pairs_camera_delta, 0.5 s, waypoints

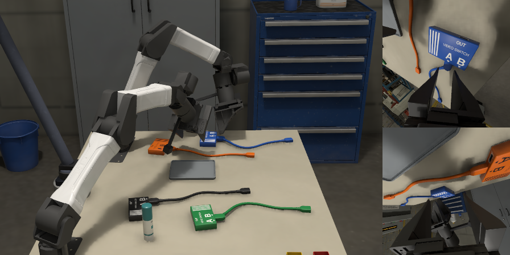R 3 32 1664, 31 37 88, -91 -15 38, 75. L 102 10 1759, 22 97 -5, 11 3 99, 33. Camera 756, -2 -92 -40

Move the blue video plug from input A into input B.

R: position x=+1 y=+3 z=+4 | L: position x=-1 y=+17 z=+1 rotation rx=-0.1 ry=-0.5 rz=+0.3 grip=+1
